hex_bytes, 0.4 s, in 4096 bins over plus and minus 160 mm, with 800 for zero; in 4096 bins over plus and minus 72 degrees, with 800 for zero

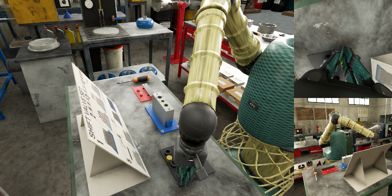R 118 510 296, -1 100 0, -99 -1 14, 11. Camera 554, 0 59 81, 100 -1 0

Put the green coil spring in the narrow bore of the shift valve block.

64988F5B980C80186EECF
